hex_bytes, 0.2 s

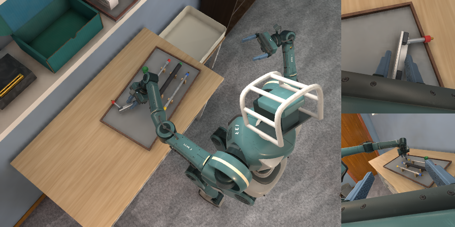R 445 1132 806, -94 7 -34, -34 7 94, 110. L -152 1361 598, -53 79 -31, -50 1 87, 31. Base. Camera 1420, 4 93 37, 100 -5 0

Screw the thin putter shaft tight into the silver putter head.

8008008008008008000007FF7FC89C800800800B8F800800800
